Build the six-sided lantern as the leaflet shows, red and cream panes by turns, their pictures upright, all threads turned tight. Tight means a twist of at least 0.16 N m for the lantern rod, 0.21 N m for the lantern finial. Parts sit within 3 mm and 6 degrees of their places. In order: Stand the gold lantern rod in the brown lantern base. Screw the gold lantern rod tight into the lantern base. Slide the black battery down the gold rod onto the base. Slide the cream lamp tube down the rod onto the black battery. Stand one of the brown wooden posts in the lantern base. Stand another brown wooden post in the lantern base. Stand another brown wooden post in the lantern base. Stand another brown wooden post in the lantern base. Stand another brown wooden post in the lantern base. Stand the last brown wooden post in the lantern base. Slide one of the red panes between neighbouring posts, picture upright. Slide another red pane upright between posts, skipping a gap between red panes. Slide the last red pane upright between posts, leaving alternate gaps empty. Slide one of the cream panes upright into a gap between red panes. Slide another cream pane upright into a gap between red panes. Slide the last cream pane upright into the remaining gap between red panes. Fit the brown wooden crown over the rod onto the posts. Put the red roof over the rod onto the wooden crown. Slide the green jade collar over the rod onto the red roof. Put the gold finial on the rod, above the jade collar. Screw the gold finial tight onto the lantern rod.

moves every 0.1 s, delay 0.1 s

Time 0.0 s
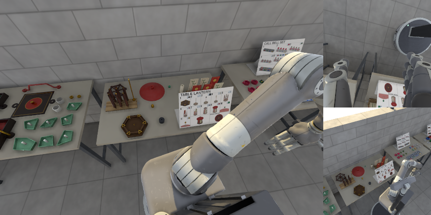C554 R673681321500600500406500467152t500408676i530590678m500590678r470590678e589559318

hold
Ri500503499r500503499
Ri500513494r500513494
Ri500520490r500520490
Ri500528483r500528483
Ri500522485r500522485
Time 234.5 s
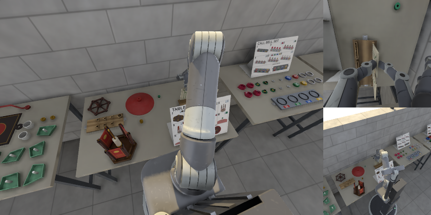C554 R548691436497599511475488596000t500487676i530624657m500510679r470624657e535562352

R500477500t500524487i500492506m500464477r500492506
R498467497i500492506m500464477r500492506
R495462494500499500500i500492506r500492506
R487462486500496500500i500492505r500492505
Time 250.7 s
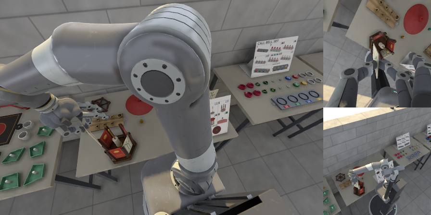C554 R417631316509599508570488570000t500490675i530594676m500509677r470595676e503529290

R500519500
R501511500
R501506501
R501503501
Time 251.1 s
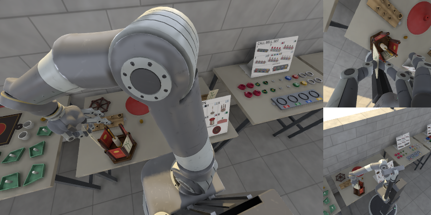C554 R417639315509599508570488570000t500490675i530594676m500509677r470595676e499530292

hold
R500500500
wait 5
R501500500
hold
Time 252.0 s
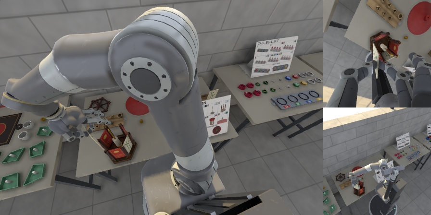C554 R417639316508599508570488570000t500490675i530594676m500509677r470595676e499530292

hold
hold
R500506500501500499500
R501512500501500498500
R500514500501500498500
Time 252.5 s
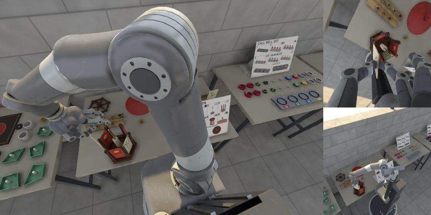C554 R417640316509599509570487570000t500490675i530594676m500509677r470595676e498530292

R500514500
R500510500
R501506500
R501503500
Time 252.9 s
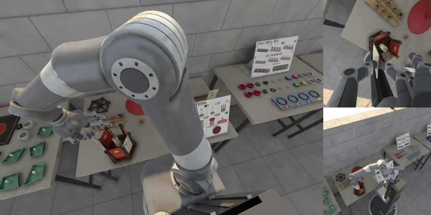C554 R417646316511599510570486570000t500490675i530594676m500509677r470595676e496532293

R500501500
hold
hold
R500511500
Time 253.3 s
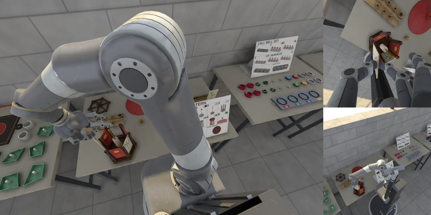C554 R417647316511599510570486570000t500490675i530594676m500509677r470595676e495532294

R501523500
R500534500
R500540500
R500544500
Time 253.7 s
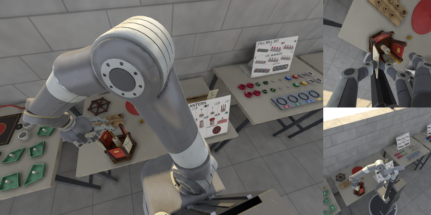C554 R417659316511599509570485570000t500490675i530594676m500509677r470595676e491534296

R500543500
R501541500
R501536500
R500526500
